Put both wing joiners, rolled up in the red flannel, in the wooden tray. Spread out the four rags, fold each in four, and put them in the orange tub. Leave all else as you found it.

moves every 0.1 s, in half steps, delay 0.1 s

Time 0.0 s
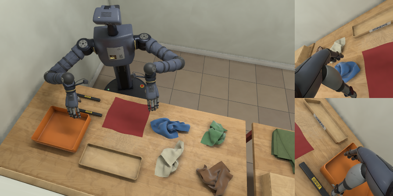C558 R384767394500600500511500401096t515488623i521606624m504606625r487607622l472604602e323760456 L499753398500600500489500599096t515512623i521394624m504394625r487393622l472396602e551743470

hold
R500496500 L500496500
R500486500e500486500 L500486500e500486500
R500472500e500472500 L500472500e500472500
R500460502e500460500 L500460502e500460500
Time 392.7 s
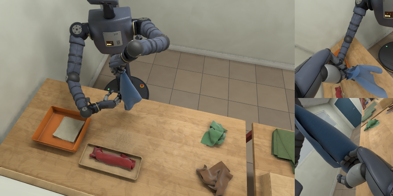C558 R445751415533512594594500466028t515525624i521568625m504569625r488569622l473571609e367754446 L460690409500600501595500469000t512461625i521450625m505453625r488454622l472451610e518683454

R508500525 L500500500498500500500
R506500522
R505500516
hold
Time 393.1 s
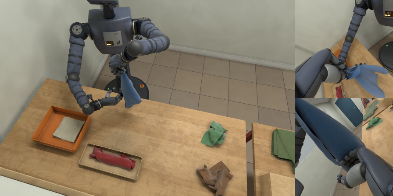C558 R447751421533512594594500467028t515525624i521568625m504569625r488569622l473571609e365757448 L460690409500600500595500469000t512461625i521450625m505453625r488454622l472451610e518683454

hold
hold
hold
hold
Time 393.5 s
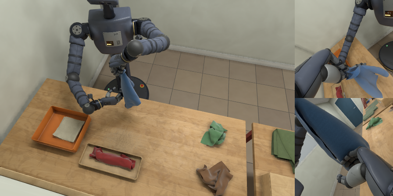C558 R447751421533512594594500467028t515525624i521568625m504569625r488569622l473571609e364757449 L460690409500600500595500469000t512461625i521450625m505453625r488454622l472451610e518683454

hold
R493496489
R486494473500502500500
R478490460500506500500
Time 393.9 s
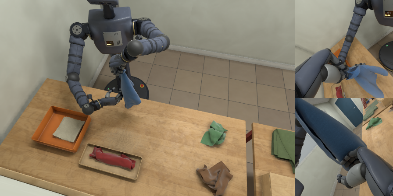C558 R446751419533512594594500467028t515525624i521568625m504569625r488569622l473571609e365757448 L460690409500600500595500469000t512461625i521450625m505453625r488454622l472451610e518683454

R474484452500508500500
R474472452500512500500
R478458458500514500500
R483446471500516500500
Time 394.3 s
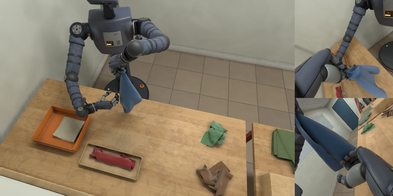C558 R441746409540512591592500460028t515525624i521568625m504569625r488569622l473571609e365752445 L460690409500600500595500469000t512461625i521450625m505453625r488454622l472451610e518683454

R488438483500516500500
R493436489500516500500e468484499
R495432490500518500500
R495432490500518500500
